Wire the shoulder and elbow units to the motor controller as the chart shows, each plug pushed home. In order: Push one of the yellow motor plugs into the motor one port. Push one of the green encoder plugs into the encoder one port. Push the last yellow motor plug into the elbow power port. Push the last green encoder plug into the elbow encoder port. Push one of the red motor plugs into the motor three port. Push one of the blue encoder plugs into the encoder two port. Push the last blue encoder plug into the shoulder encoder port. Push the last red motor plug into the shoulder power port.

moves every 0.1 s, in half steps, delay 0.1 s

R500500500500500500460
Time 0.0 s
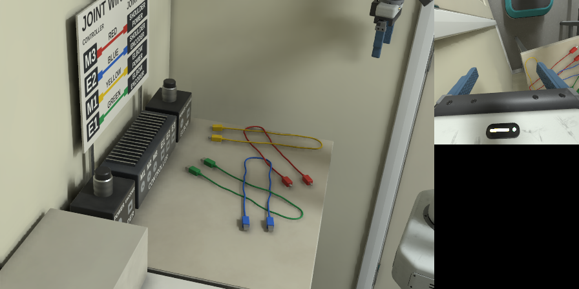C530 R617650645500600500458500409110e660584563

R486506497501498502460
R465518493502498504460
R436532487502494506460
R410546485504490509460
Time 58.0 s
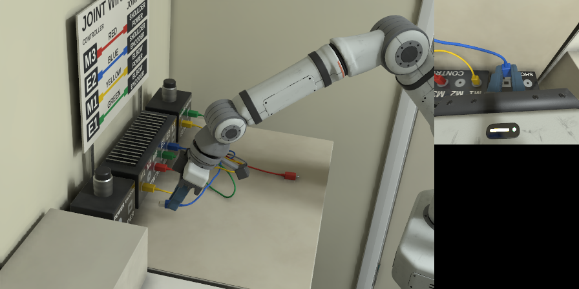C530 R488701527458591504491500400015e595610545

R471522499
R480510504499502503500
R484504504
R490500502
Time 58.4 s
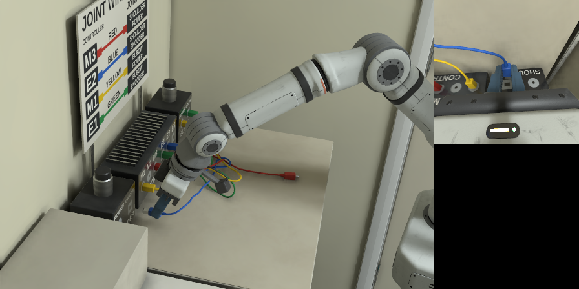C530 R480705526459591509480500402015e588618543

hold
hold
hold
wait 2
R489498505
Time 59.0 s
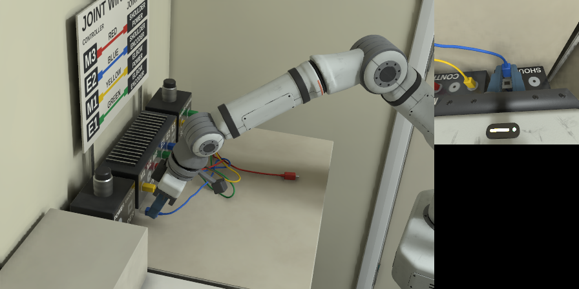C530 R479705526458590509479500402015e587619543

R477498512
R474500511
R477498507500502500500
R482498503
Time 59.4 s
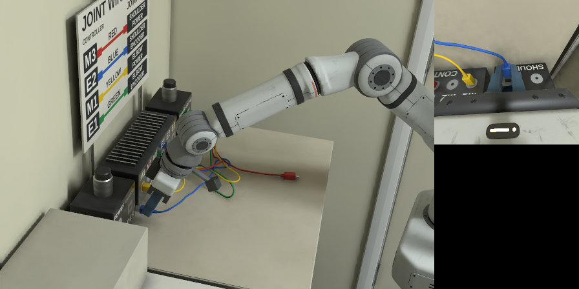C530 R475705528458591508479500402015e584622544

R484500504
R484500504
R480500504
R480500504
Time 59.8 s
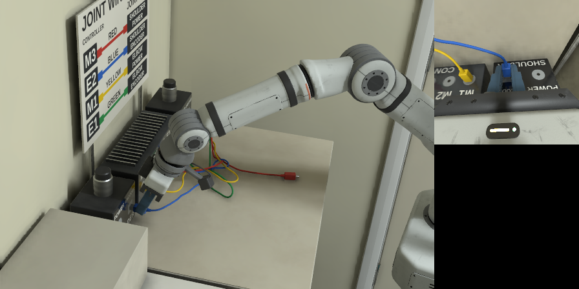C530 R472705529459591509479500402015e582624544

R480500504
R484500502
hold
hold
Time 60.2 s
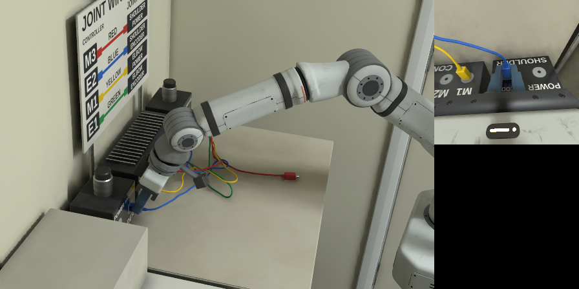C530 R470705529460591509478500402015e580627544

R496500500
R502500499
R504500498
hold
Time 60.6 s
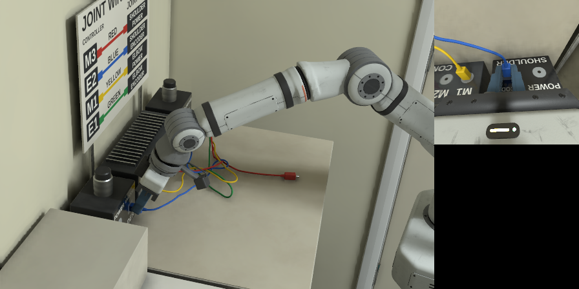C530 R470705529458590509479500402015e581625544

hold
R504498498499500498514
R504498498499500498510
hold
hold
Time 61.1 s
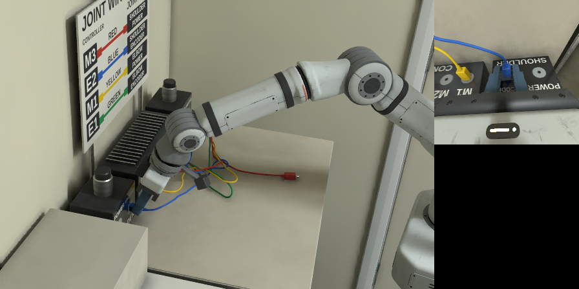C530 R471705529459591509479500402025e581625544

R506488500500498500507
R516466498
R536446504500486500500
R558442515502466499500
